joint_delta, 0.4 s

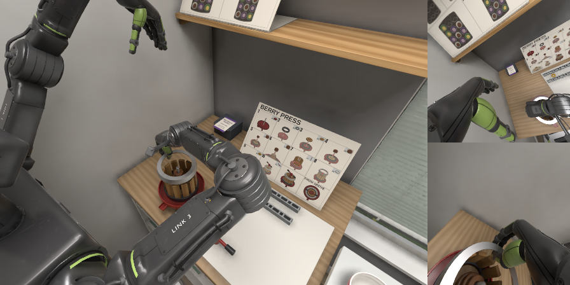R joints 111 21 -113 100 113 -29 -8, 451 70 1056, 4 11 -99, 23 97 12, 7, tips 15 34 124, 24 55 125, 6 56 125, -11 43 56, -22 42 51. L joints 137 3 -86 29 96 -113 33, 499 93 1439, -22 -3 -97, -97 -9 22, 96, tips 15 12 123, 21 -106 124, 4 -106 125, -13 -107 122, -28 -104 102. Torso joints 459. Base. Camera 107 -417 1651, 58 43 -69, 58 -81 -2

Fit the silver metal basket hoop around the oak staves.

R498473473487491501509493t501512496i499496499m500495498r500500500l501499501 L500501500503500500502500 B500500500
